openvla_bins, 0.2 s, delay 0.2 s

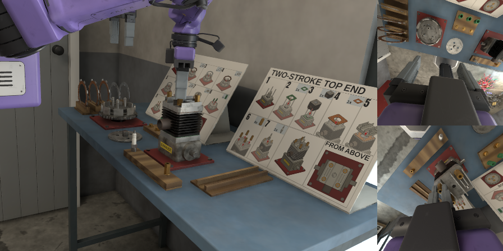R -21 -85 913, -8 96 28, -7 -29 95, 12. L -224 -282 1150, -8 96 28, 61 27 -75, 94. Base. Camera 371, 8 -96 -28

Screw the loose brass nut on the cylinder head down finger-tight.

128 128 128 121 213 154 0 128 128 128 128 128 128 255 128 128 128
